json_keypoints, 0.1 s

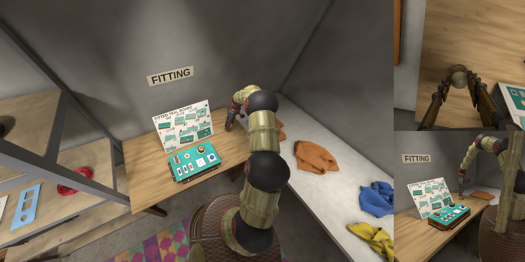R 721 -141 70, 0 0 -100, -57 82 0, 43. Base. Camera 51 184 914, 59 -5 -80, -8 -100 0
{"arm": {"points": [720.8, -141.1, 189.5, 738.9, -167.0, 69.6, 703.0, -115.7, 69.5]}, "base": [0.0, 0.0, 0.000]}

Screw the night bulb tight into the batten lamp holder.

{"arm": {"points": [719.1, -138.1, 216.5, 736.0, -161.8, 96.6, 702.4, -114.8, 96.5]}, "base": [0.1, 0.0, 0.000]}
